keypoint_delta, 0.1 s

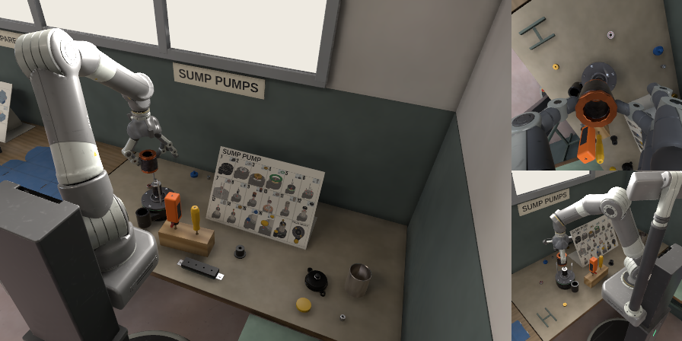R -367 767 1102, 0 100 1, 76 0 64, 55, tips 0 -41 167, 30 95 176, 0 37 167, -30 96 176. Base. Camera 1029, 3 59 81, 100 -4 0

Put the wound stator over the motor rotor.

R516530498512499509490499490t500528489i500500500m500464483r500500500 B500500500
